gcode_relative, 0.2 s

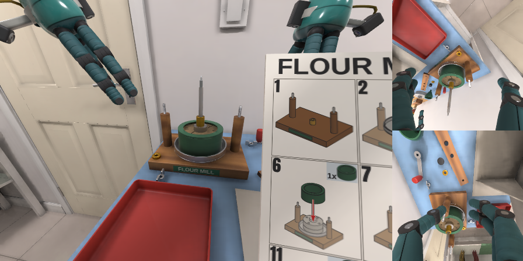R 420 -272 1033, 7 16 -98, -92 40 0, 42, tips 0 -30 145, 12 29 147, -12 29 146. L 489 61 1037, 15 -39 -91, 93 37 0, 126, tips 0 83 140, 12 -83 142, -12 -83 142. Base. Head -14 24. Camera 198 -23 1066, 88 -23 -41, -25 -97 0

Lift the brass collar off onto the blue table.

T1 G91 G1 X14.7 Y30.5 Z30.6 A1.9 B-0.8 C-4.8 S42.6
